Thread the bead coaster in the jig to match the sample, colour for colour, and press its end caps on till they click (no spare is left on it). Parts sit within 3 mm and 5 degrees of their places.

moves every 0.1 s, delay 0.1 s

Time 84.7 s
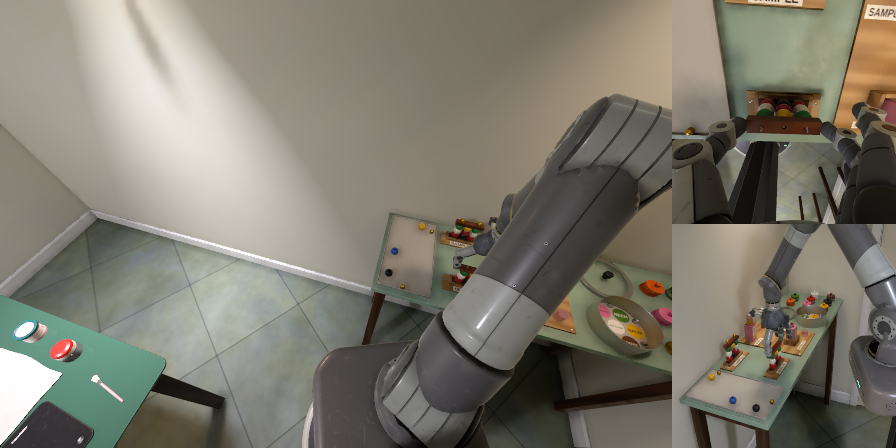C551 R615694361501600499596498471097t500439676i530595676m500559678r470595676e577546314

Rt500495501i500516490m500491500r500516490
R500500500t500496501i500505496m500497501r500504496
Rt500491502i500503498m500513503r500503498
Rt500482500i500505496m500522502r500505496
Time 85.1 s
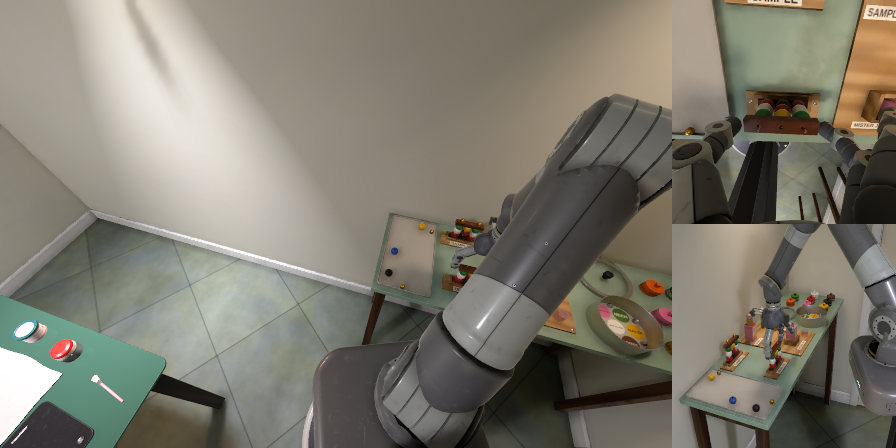C551 R615694361502600499596498471102t500430677i530619662m500556678r470618662e577546314

Rt500481499i500505496m500531499r500505496
Rt500486498
hold
Rt500497499m500504499
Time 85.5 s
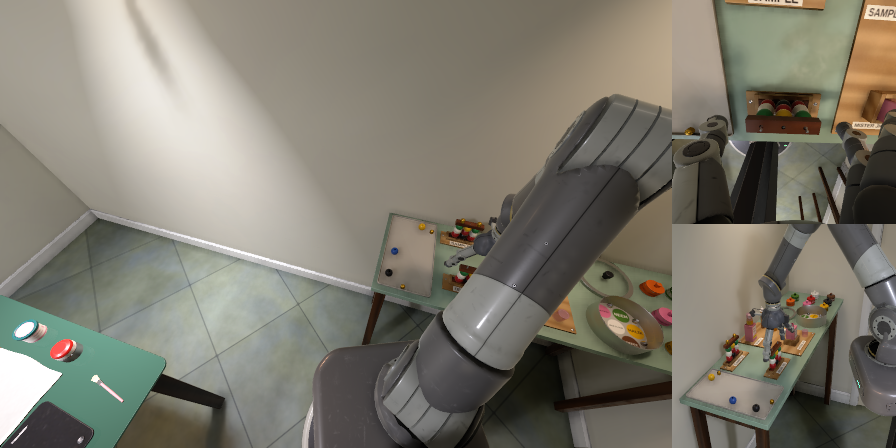C551 R615694361502600499596498471152t500410677i530624657m500587679r470624658e577546314

Rt500498499
R500499500
R500495500500499500500
R499491500500496500500t500504500m500496500
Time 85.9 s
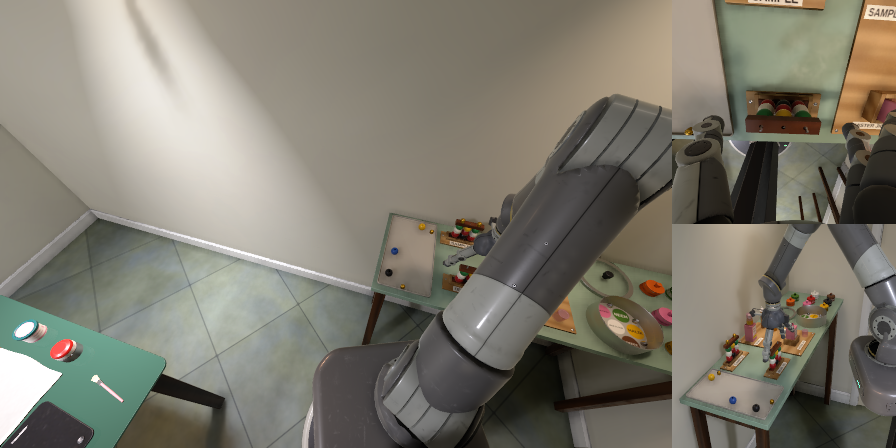C551 R615694361501600499596498471152t500408676i530625657m500591678r470625657e577546314

R495492500500486500500t500512500m500488500
R491495499500475500500
R486498499500469500500t500510499m500490499
R482500499500467500500t500508499m500490499
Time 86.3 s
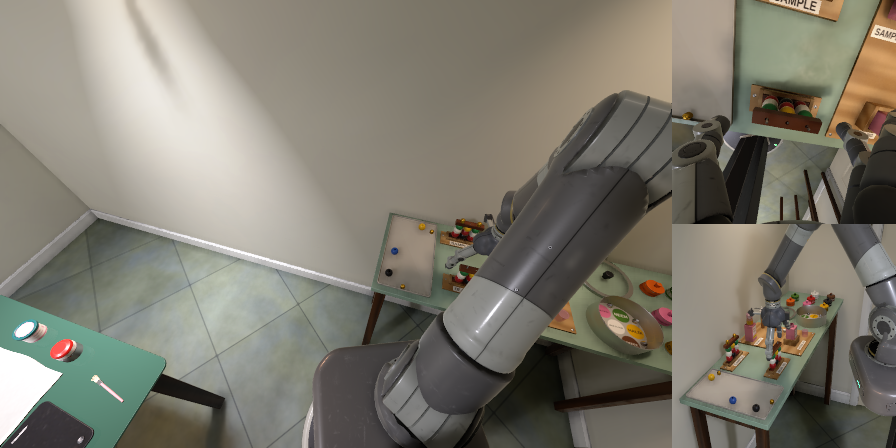C551 R612691361502600499600498492139t500417677i530625657m500580679r470625657e577544311

R479501499500466501500t500507500m500489500e503497492
R478502499499466501500t500506500m500488500e504497492
R477503498499466500500t500507500m500488500
R475503499500466500500t500507500m500488500
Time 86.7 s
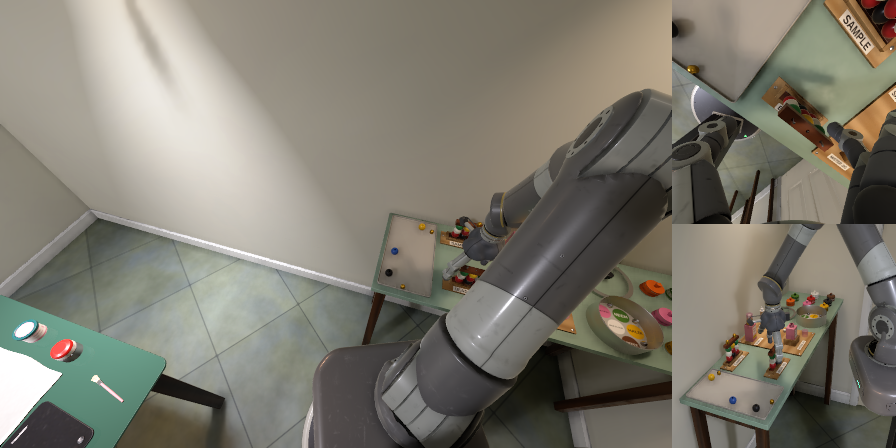C551 R604691360502600500591499542119t500425676i530625657m500568678r470625657e577542308

R474504499500466501500t500508500m500488500
R475505498500467501500t500508499m500488500
R476505499500467501500t500509499m500488497
R475505499500467500500t500509500m500488492
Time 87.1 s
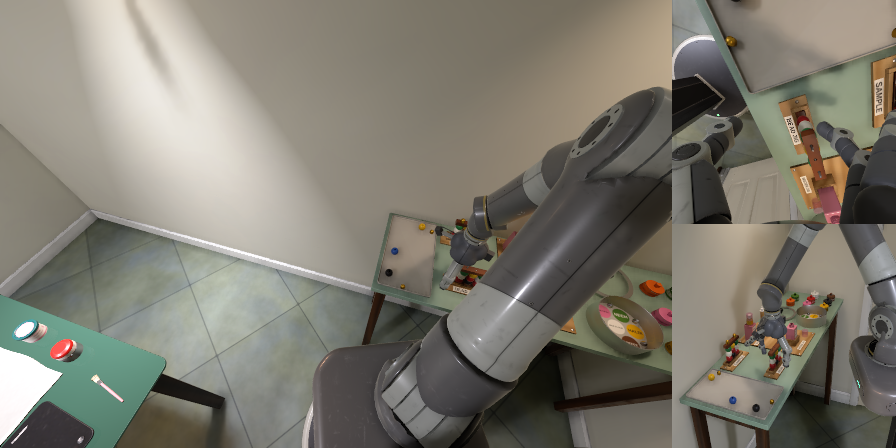C551 R593693360501600501557499582096t500434676i530625657m500553678r470625657e577541307

R474506499500467500500t500509500m500488486
R474506499500466500500t500510500m500488485
R475506498499467501500t500510500m500489490e504503502
R475507499499467501500t500510496m500490495e504504503
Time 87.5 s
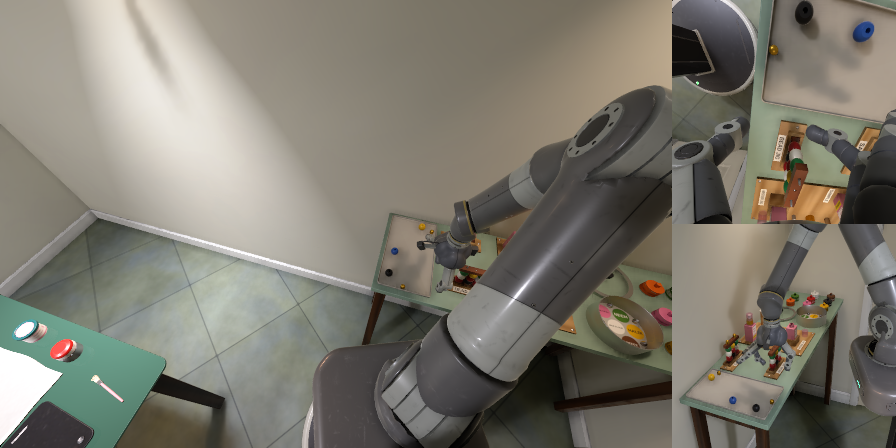C551 R582695359501600501508499600069t500443676i530625657m500536665r470625657e576541308

R475508499500467500500t500512490m500491499e502504506
R475507499500467500500t500512486m500494500
R476508498500466500500t500513485m500495500
R477509499500466500500t500510490
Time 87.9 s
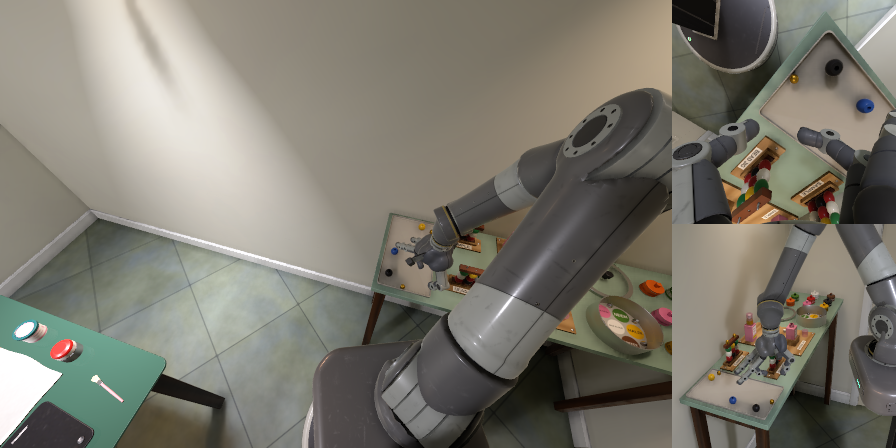C551 R571699358501600501458500591043t500458668i530625657m500525660r470625657e577543310

R479510499500467500500t500508495
R480511499499467500500t500506499
R484512499499469500500t500505501
R488512500500472500500
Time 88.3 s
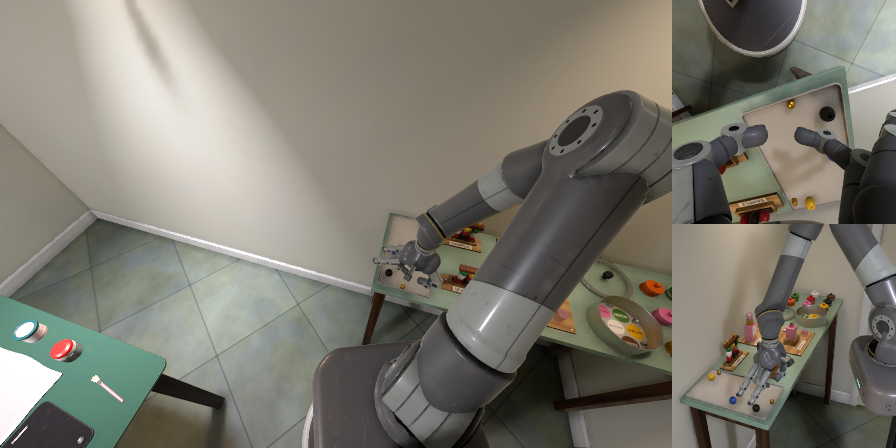C551 R561703358500600500418500557030t500469657i530625657m500523660r470625657e577546315

R493511500500481500500t500504500i500499501m500497499r500499501
R497509500500490500500t500503500i500499500m500499500r500500499
R500505500t500502499m500497499r500499500
Rt500502500i500501499m500501500r500501499
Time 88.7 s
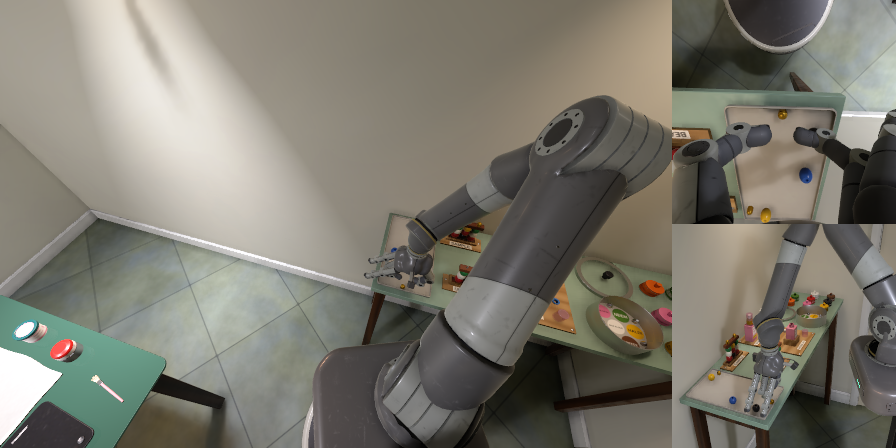C551 R557708358500600500404500529024t500474658i530624658m500521660r470624658e577550320

Ri500503497
R500500499500500500500i500503497r500503497
R500501500i500505496r500504496
R500508500
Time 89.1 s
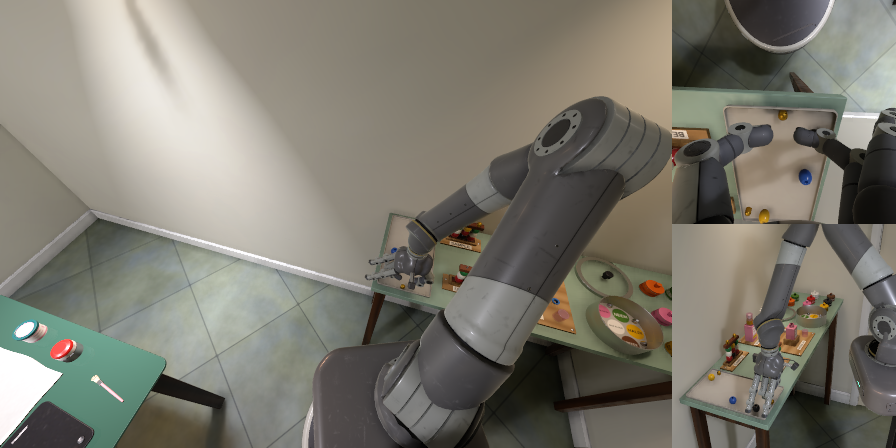C551 R558708358500600500404500529023t500475658i530620661m500522660r470622660e577550320

R500515500i500505496
R500519500i500504496e501513514
R500518500i500502498
R500514500
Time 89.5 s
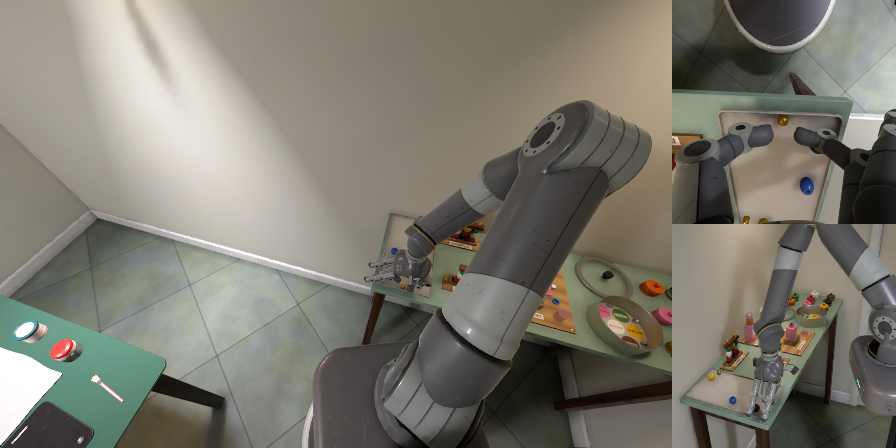C551 R558714358500600500404500529023t500475658i530624658m500522660r470621660e577554324

R500510500
R500507500
R501504500
hold
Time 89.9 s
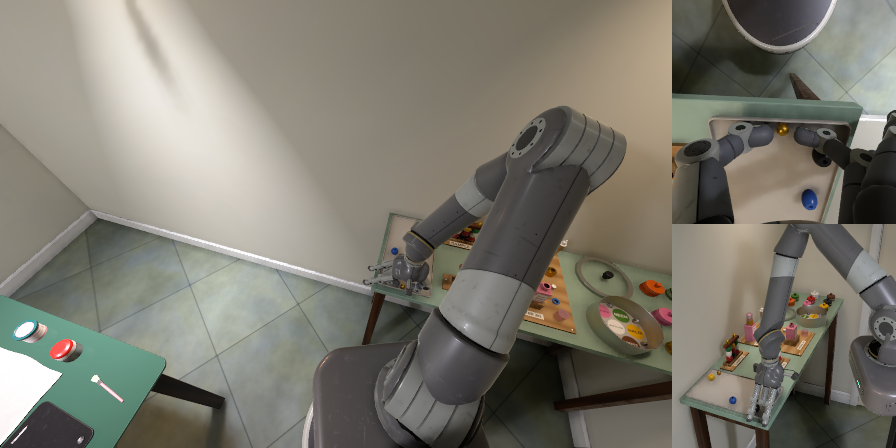C551 R558719357500600500404500529023t500475658i530625657m500522660r470621660e576557328

hold
R499500500
hold
R500500500t500504500m500496500r500504497
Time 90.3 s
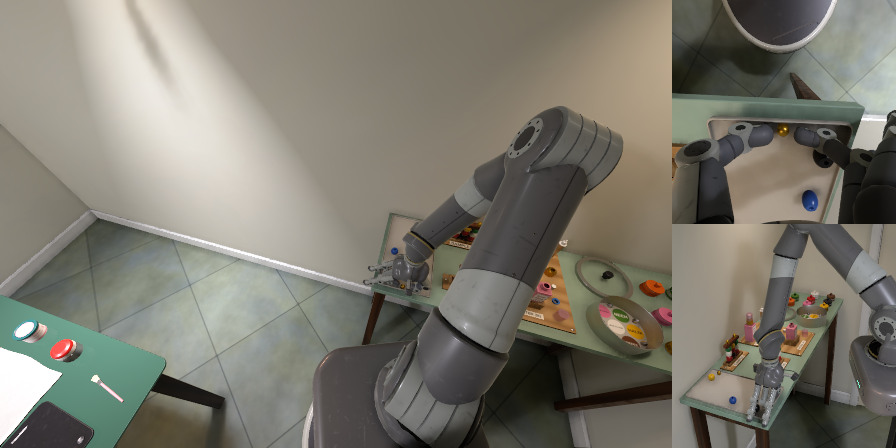C551 R558719358500600500404500529023t500475658i530625657m500522660r470621660e576557329

Rt500505500m500495500
Rt500505500
Rt500504500m500495500
Rt500503500m500495500
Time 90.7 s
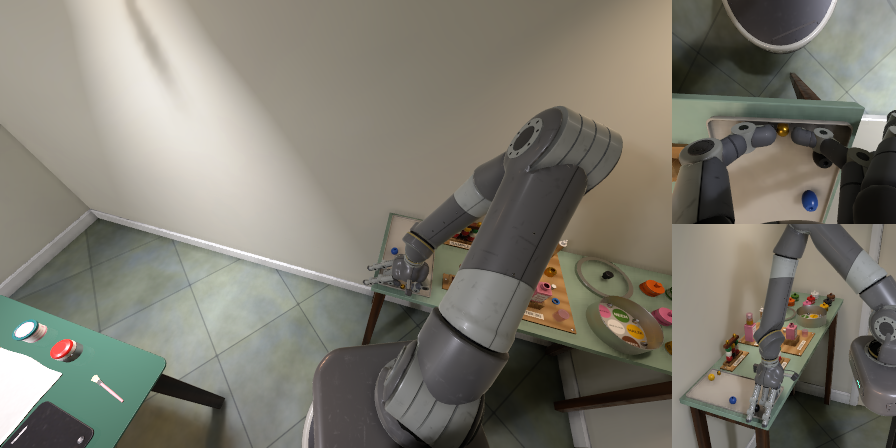C551 R558719358500600500404500529015t500479658i530625657m500518660r470624658e576557329

Rt500503500
Rt500504499m500495500
Rt500504499m500495500
Rt500500499i500499501m500498499r500499501
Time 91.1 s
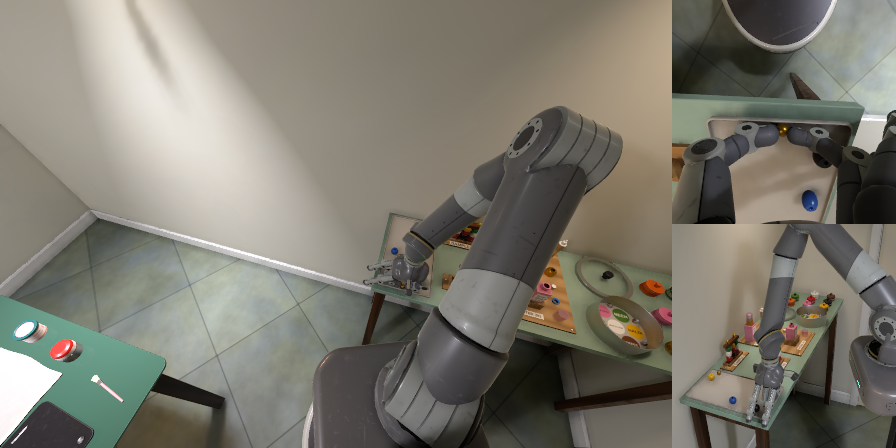C551 R558719358500600500404500529008t500482659i530625657m500514660r470625657e576557329

Rt500502498i500494505m500495497r500495505
R500500500i500493506r500493506
R500493500t500504497i500493506m500495497r500492506
R501485500500502500500t500504498i500492506r500493506
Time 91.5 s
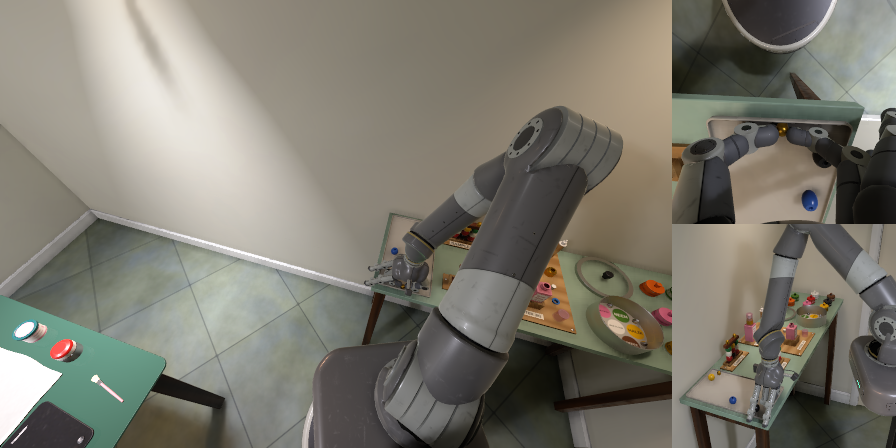C551 R558719358500600500404500529008t500481658i530620661m500513660r470618663e576557329

R507476500500510500500i500492506r500496503
R514470501500519500500i500492506
R523469502500525500500i500492505r500499501
R530471503500527501500i500494504r500498501
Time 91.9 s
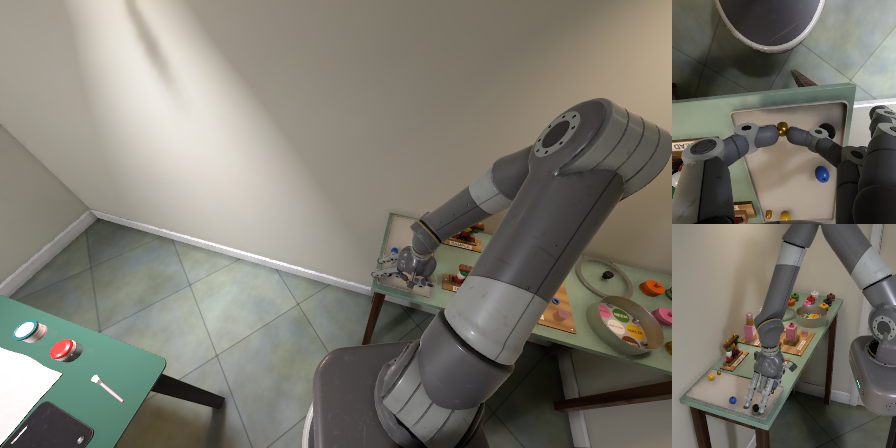C551 R562708358501600500412500548008t500482658i530611668m500513660r470612667e578551320

R534475504500528501500
R537478504500528500500i500496502r500499500
R537480504500528500500
R538482504500529500500
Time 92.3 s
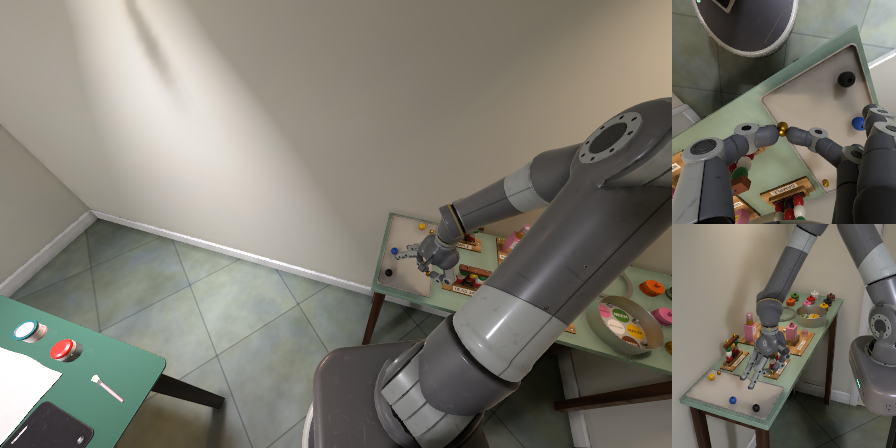C551 R577697360500600500440500580008t500482658i530604672m500513660r470605672e582545308

R539484503499529500500i500497501m500494497e508498486
R539486504499529500500
R538488504500529500500
R537489503500529500500
